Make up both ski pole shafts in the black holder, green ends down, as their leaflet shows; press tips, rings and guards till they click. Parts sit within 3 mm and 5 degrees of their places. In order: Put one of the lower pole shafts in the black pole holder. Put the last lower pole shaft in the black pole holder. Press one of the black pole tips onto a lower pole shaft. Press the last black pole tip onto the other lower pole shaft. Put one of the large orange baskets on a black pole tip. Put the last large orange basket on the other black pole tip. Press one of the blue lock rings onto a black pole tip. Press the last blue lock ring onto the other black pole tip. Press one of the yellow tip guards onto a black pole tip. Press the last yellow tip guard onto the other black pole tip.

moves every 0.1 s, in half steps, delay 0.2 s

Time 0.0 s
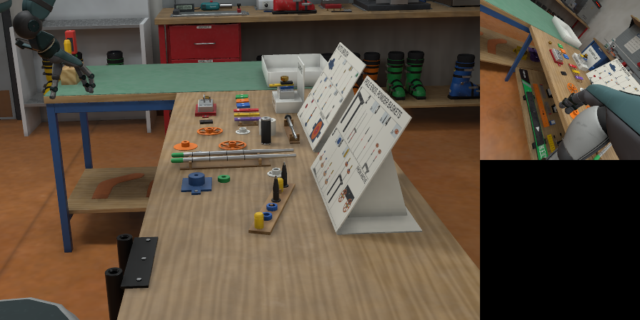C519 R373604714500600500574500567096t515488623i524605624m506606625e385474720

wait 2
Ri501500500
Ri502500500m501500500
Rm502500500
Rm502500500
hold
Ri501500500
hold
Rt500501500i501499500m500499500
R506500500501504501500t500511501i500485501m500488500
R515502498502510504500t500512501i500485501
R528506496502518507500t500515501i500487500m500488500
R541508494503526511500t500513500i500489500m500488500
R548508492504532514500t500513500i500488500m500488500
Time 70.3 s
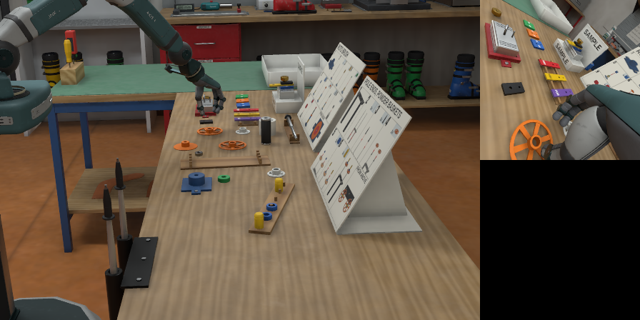C519 R470636772500600500579500562040t515520624i524574626m506575625e398525710

R500540500500498500500
R501552501
R501556501
R500546500500500500500
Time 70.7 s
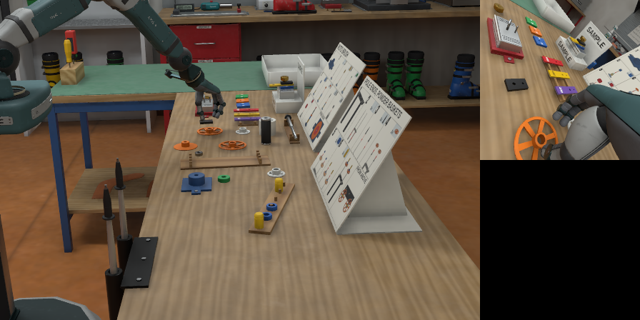C519 R470643773500600500578500562040t515520624i524574626m506575625e400529712

R501532499
R501516499
R499506499
hold
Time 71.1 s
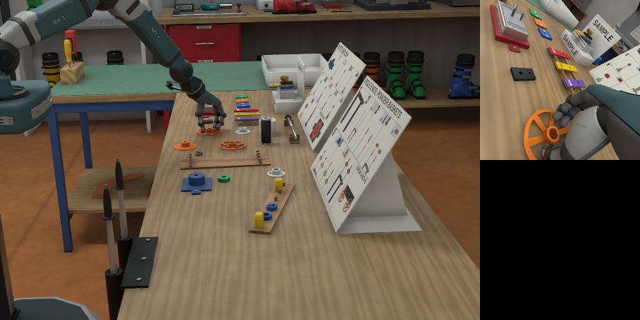C519 R470650773500600500578500562040t515520624i524574625m506575625e402535713

hold
Rt501506500i500495500m500495500
hold
Ri500495500m500495500
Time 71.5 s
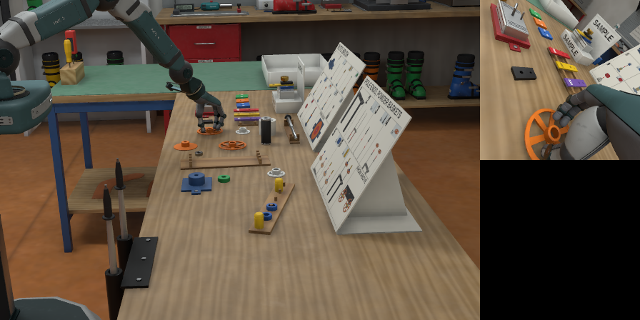C519 R470650773500600500578500562038t515521624i524574626m506574625e402535713

Rt500504500i500495500m500495500
Rt500504500i500495500m500495500
Ri500495500m500495500
Rt500504500i500494500m500495500
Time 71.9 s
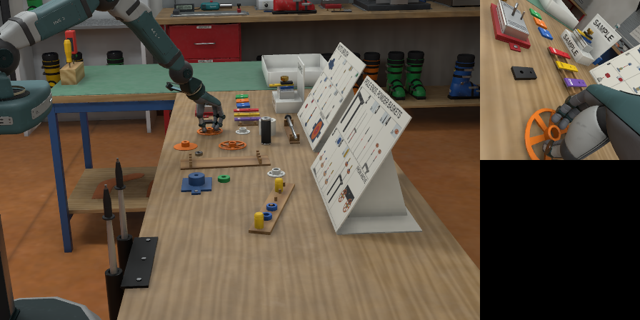C519 R470651773500600500578500562025t515527624i524567626m506567625e402535713

Rt500504500i500494500m500495500
Rt500499500i500494500m500495500
Rt500503499i499498499m500499499
Rt500509497i499497498m500498498
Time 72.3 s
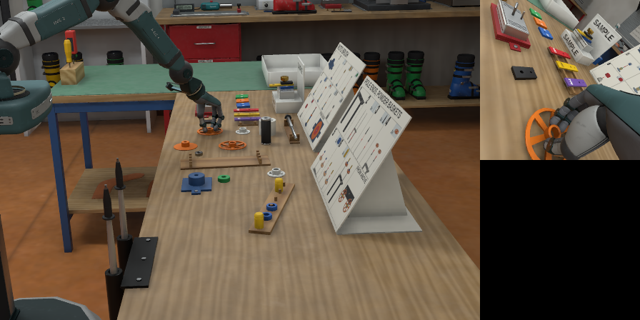C519 R470651773500600500578500562019t515527625i524561626m506562626e402535713

Rt501515496i499497498m500497498
R500496500i499495498m500495498
R500480500i499494498
R498462496
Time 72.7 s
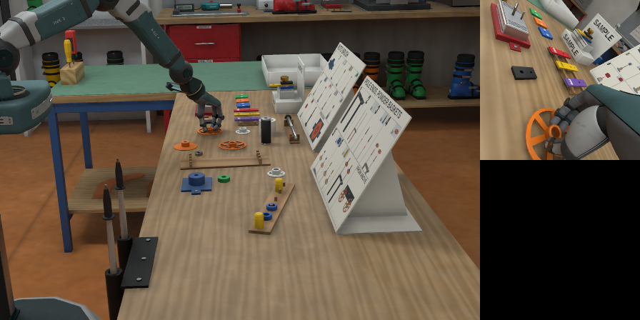C519 R470650773500600500578500562017t515531624i524562625m507563625e402534713

R494444473500502500500
R490434448500506500500
R488438424500510500500
R484444410500512500500
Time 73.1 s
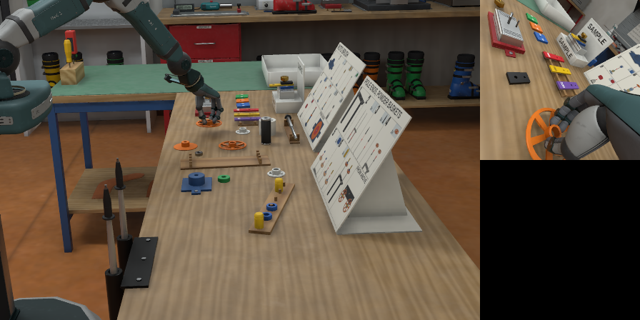C519 R469640767500600500579500561017t515530624i524562625m507563625e399524709

R484450402500514500500
R482452398499514501500
R482456395499514501500
R482458395499516501500
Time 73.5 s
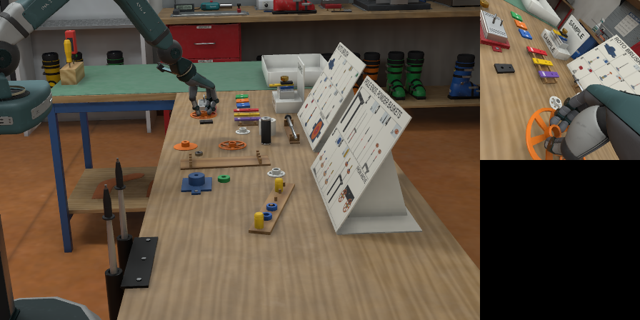C519 R465628747501600501585499553017t515530624i524562625m507563625e393510698

R483462393499516501500
R483464390499518501500
R483466390499520501500
R483468390499520501500
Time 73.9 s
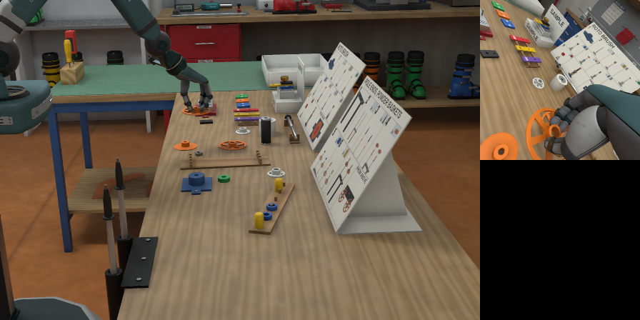C519 R461619722501600501592499540017t515530624i524562625m507563625e386499686

R482470389499520501500
R481470386499522501500
R481472386499524501500
R483472385499524501500
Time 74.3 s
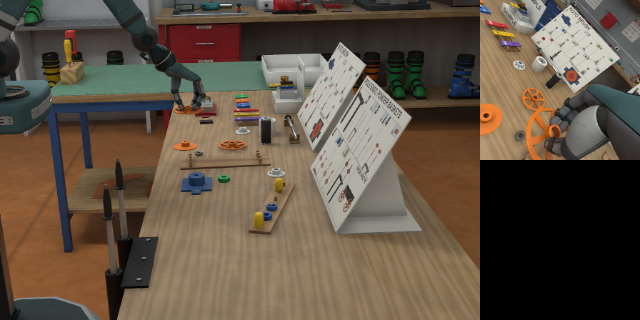C519 R457613702500600501596500527017t515530624i524562625m507563625e377492675

R483474385497524500500
R483476385499526499500
R481476383499528501500
R481476383499528501500
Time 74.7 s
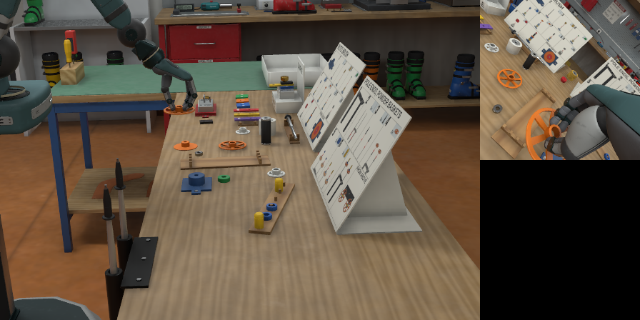C519 R453607679501600500600499509017t515530624i524562625m507563625e368487667

R481478383499528501500t502512497m499494498
R480480382499528501500
R480480382497530500500
R478480381499530499500
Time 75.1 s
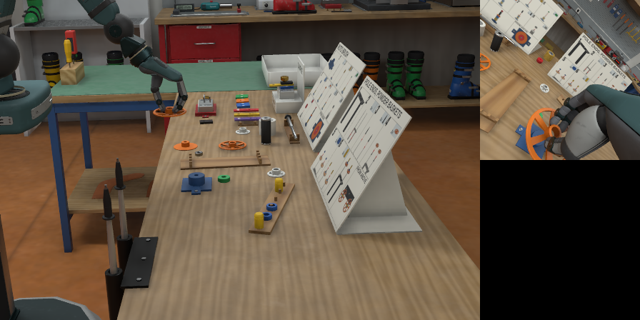C519 R449603656500600501599500488017t516530624i524562625m506562625e361485662

R480482379497530500500
R480484379499530501500
R478486381499528501500
R477486379497528500500
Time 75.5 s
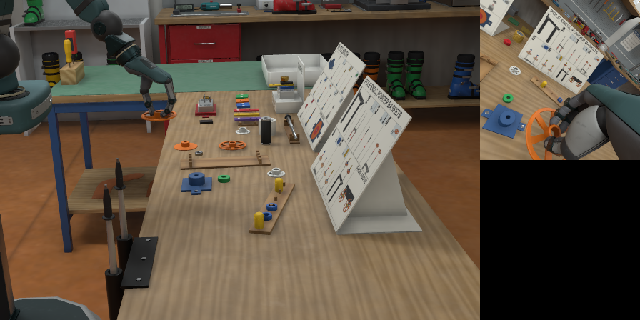C519 R445599633500600501594500467017t516530624i524562625m506562625e357485659

R477488379497528500500
R475492378499528501500
R477492379499526501500
R477492379497526500500
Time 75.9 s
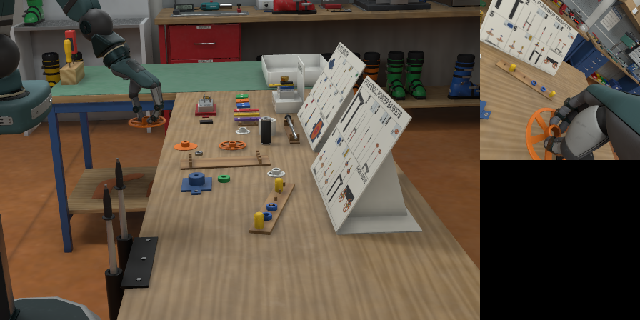C519 R441596606500600501584500446017t516530624i524562625m506562625e358485654

R476494381497524500500
R474498380499524501500
R476500381497522500500
R476500387497520500500
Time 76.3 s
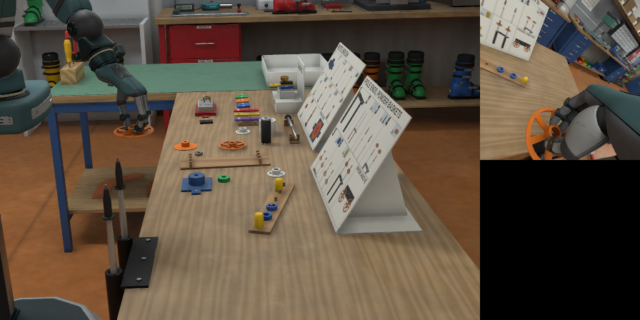C519 R437595585500600501575501434017t516530624i524562625m506562625e361487646

R481500410499516499500
R485500436499510499500
R491502465
R494500486500502500500
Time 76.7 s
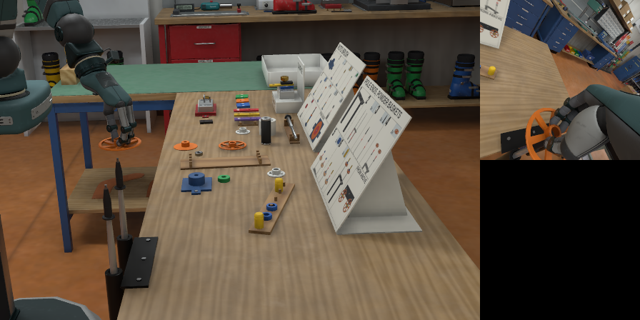C519 R434595566500600500567500426017t516530624i524562625m506562625e364491638

hold
hold
R500508500497496503500
R501516499496492504500
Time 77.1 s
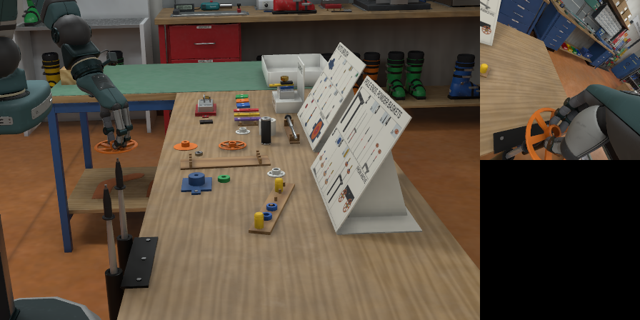C519 R433595565500600500566500425017t516530624i524562625m506562625e364491637

R501532499496492504500
R501546501496492504500
R501556501
R500558500
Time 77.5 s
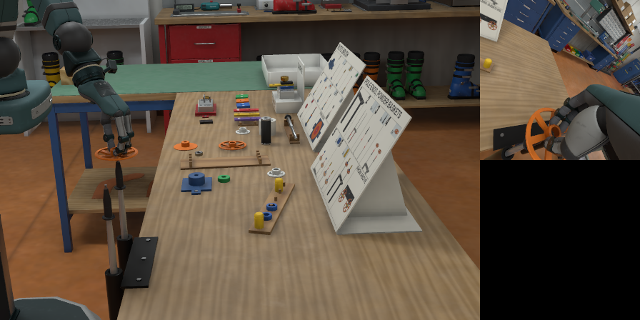C519 R433602564497600497570500429017t516530624i524562625m506562625e367493634

R500550500500500500500
R500538500
R500528500
R500524500
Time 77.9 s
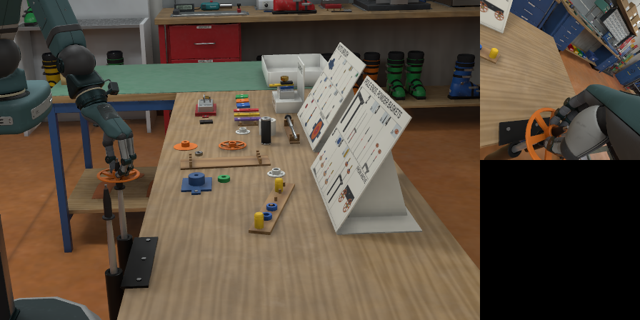C519 R433613564496600497571501429017t516530624i524562625m506562625e371497630

R500514500
Rt500512497
hold
hold
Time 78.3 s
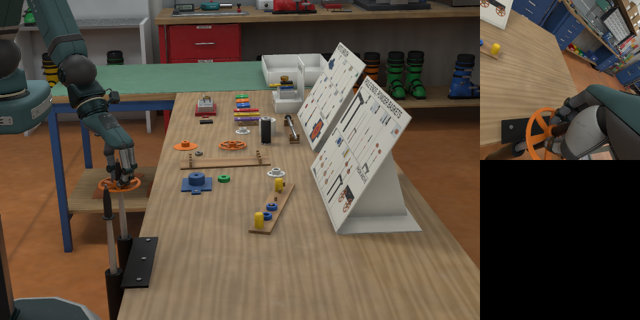C519 R433616564496600497571501429017t516530624i524562625m506562625e373498628

Rt501511497
Rt500505499i500497500m500497499
Rt500499500i500501500m500501500
Rt500498500i500502500m500502500
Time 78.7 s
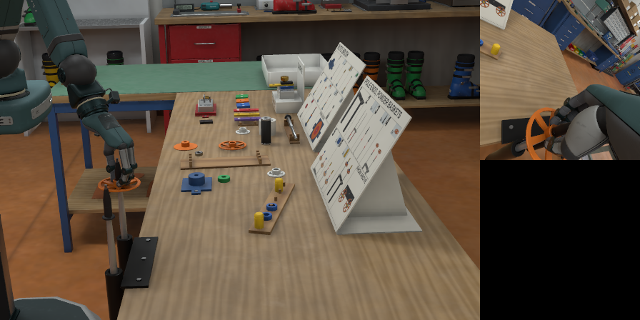C519 R433616564496600497571501429017t515530624i524562625m506562625e373498628

Rt500496500i500505500m500504500
Rt500490500i500511500m500511500
Ri500511500
hold
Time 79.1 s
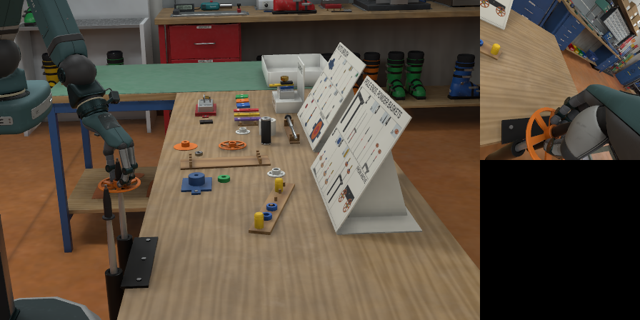C519 R433616564496600497571501429027t515525624i524567625m506567625e373498628

R500500500
hold
hold
R500498500i499500500
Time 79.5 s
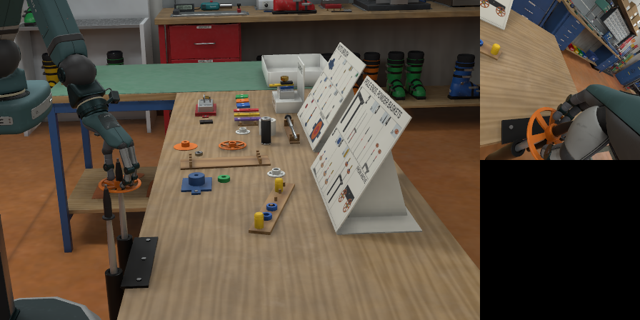C519 R433616564496600497571501429041t515519624i524575625m506574625e373498628

R500496500
Ri500499500
Rt500501500
hold
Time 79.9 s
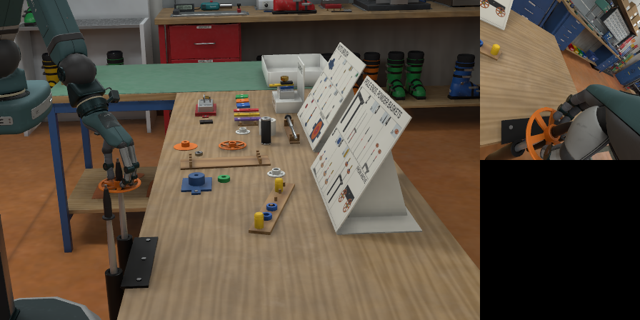C519 R433615564496600497571500429041t515519624i523575625m506574625e372498628

hold
hold
hold
hold
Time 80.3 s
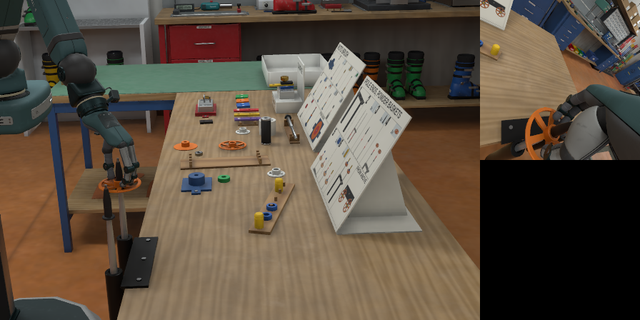C519 R433615564496600497571501429040t515519624i524574625m506574625e372498628

R500496500
R500480500
R500460500
R505436507500498500500
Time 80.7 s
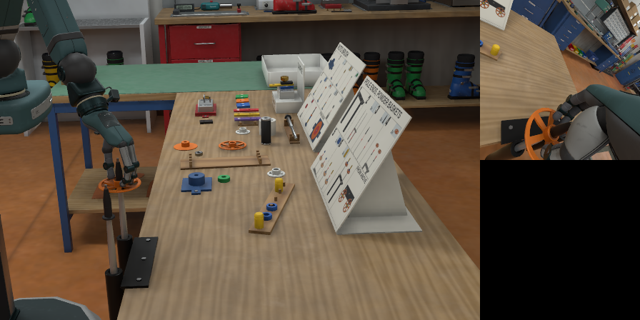C519 R433614564496600497571501429040t515519624i524574625m506574625e372497629

R514424518500496500500
R535450545500490500500
R556488569500482500500
R567512584501478501500
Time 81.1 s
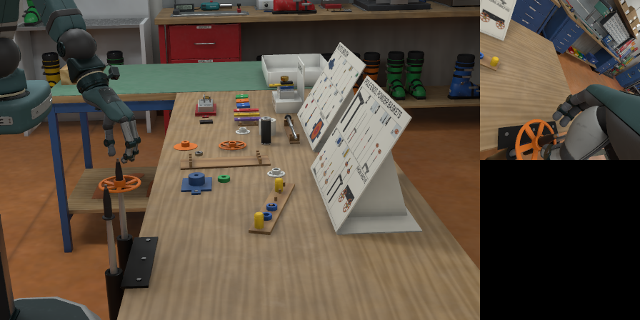C519 R437601569497600497574500432040t515519624i524574625m506575625e368492636

R567520587503478500500
R563522592501478499500
R560524595501478499500
R556522596501478499500
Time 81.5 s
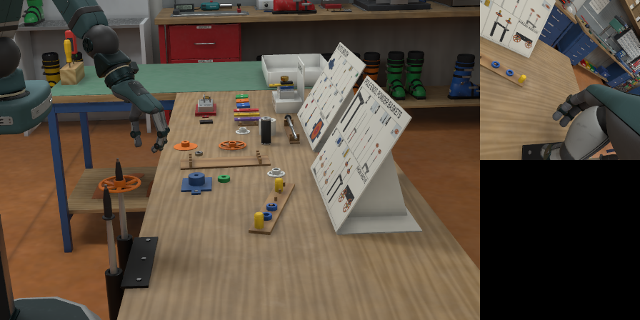C519 R450604587497600497584501445040t515519624i524574625m506574625e373493641

R553522599501478499500
R551524602501478499500
R546524604501478499500
R546522604501478499500
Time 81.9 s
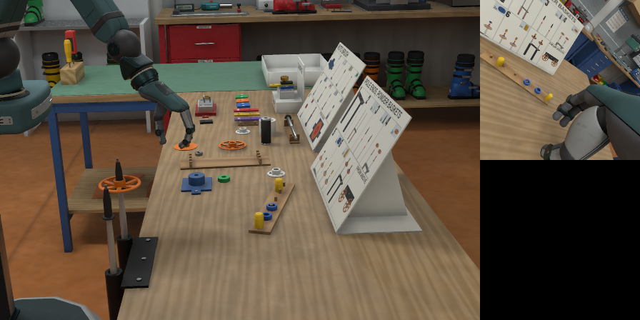C519 R461609607498600497592501460040t515519624i524574625m506575625e378494645

R542522605501478499500
R542522605501478499500
R539522606501478499500
R538522607503480500500
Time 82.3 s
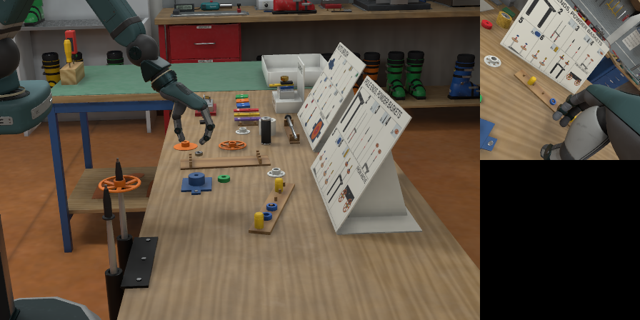C519 R471615631499600497597500477040t515519624i524574625m506575625e384496651

R538522607503480500500
R535522607501478499500
R532522607501478499500
R531520609501480499500
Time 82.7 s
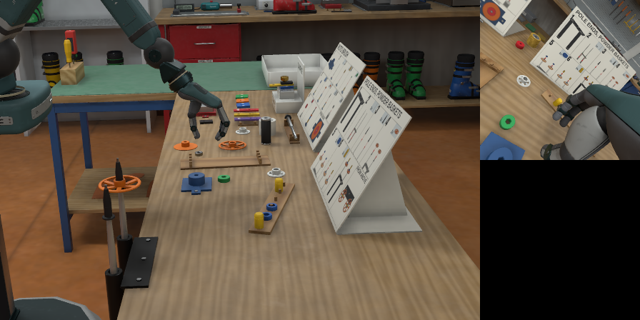C519 R477619651499600497600500491040t515519624i524574625m506575625e391500658

R528522609503480500500
R527522608501480499500
R524522608501480499500
R521522611503482500500
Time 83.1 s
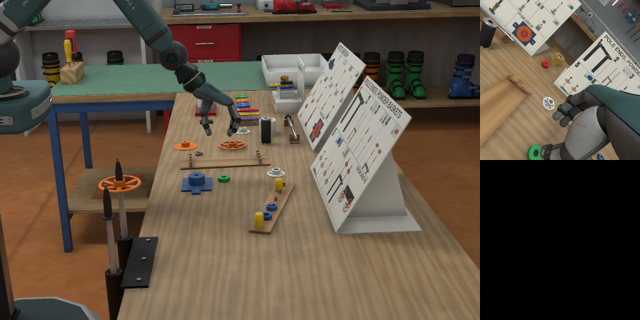C519 R484624673500600498600500506040t515519624i524574625m506575625e397504667

R518522611503482500500
R517522610501482499500
R514522610501482499500
R510522611501482499500
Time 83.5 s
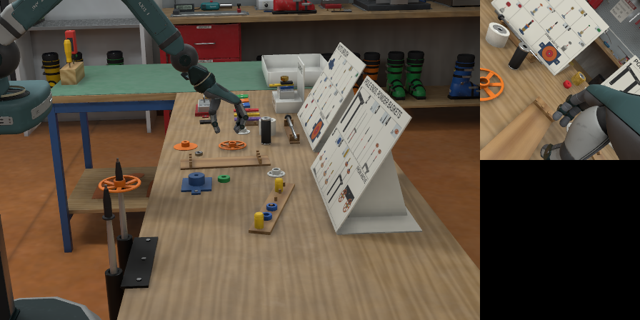C519 R488629699500600499598500522040t515519624i524574625m506575625e402510676

R507522609501482499500
R504522609501482499500
R503520605501484501500
R501516582501488501500
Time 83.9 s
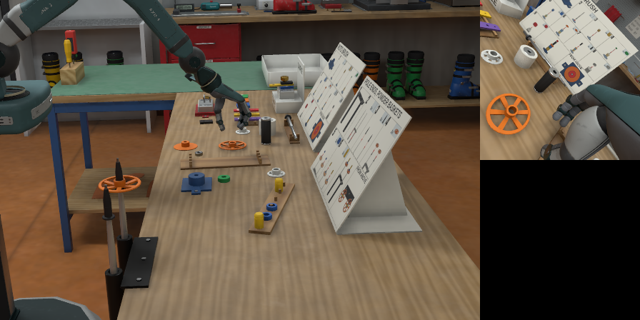C519 R490634722500600499594500535040t515519624i524574625m506574625e405517687

R499510555501492499500
R497504530
hold
hold
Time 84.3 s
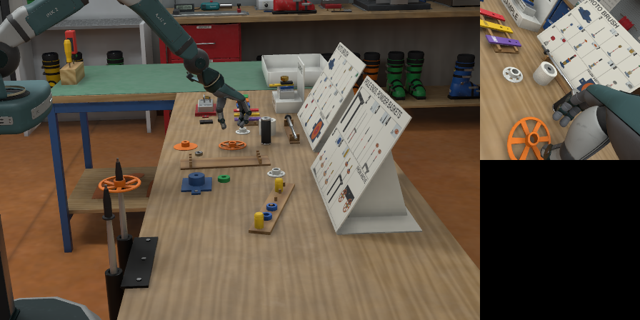C519 R490636732500600500592500540040t515519624i524574625m506575625e406522692

hold
R500520503
R500540503
R501554501
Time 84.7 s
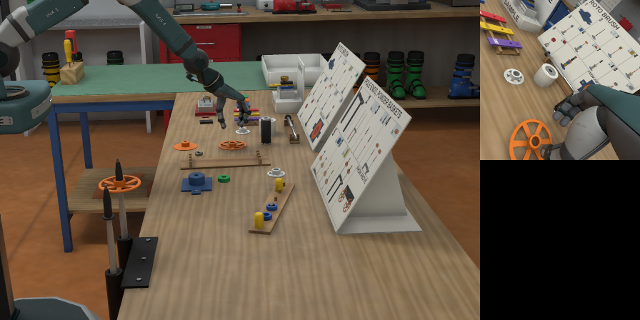C519 R490637732501600500592499540040t515519624i524574625m506574625e407523693

R501556501
R500546500
R500532500
R499516499
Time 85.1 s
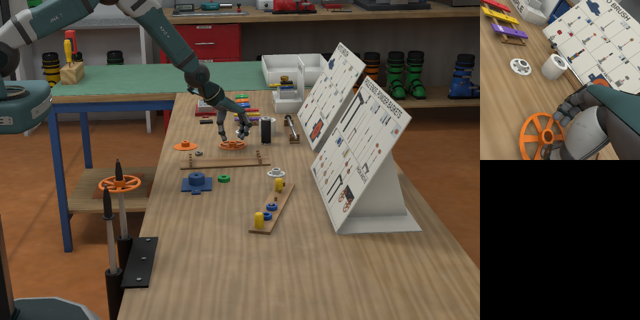C519 R490649733500600500592500540040t515519624i524574625m506574625e411530695

hold
hold
hold
Rt500505500i500495500m500495500
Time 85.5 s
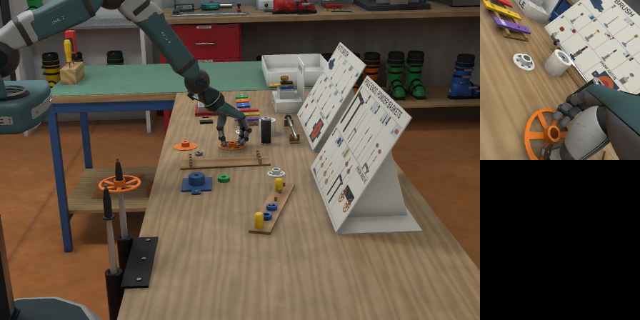C519 R490650732501600500592499540040t515520624i524574625m506574625e411532695

hold
Rm500495500
Rt500504500i500495500m500495500
Rt500504500m501495500
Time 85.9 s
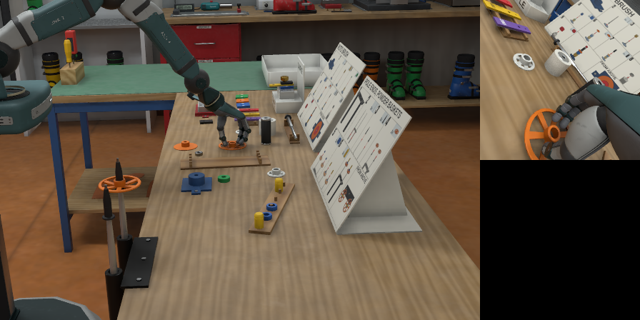C519 R490651732501600500592500540030t515524624i524569625m506569625e411532695

Rt500504500i500495500m501495500
Rt500504500i500495500m500495500
Rt500505500i500495500m500495500
Ri500495500m500495500
